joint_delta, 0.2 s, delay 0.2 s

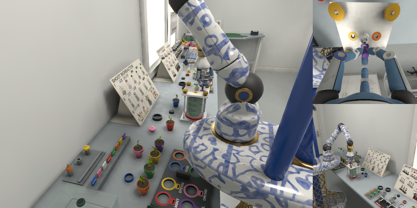R joints -6 38 -78 120 40 57 18, 257 -316 219, -7 -3 -100, -36 -93 6, 13, tips 0 -14 147, 13 8 146, -13 7 146. Torso joints 593. Base. Camera 60 607 602, 40 -78 -48, -89 -45 -2

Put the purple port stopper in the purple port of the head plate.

R504502505504504494496487t501509496i488493493m510494495 B500500500
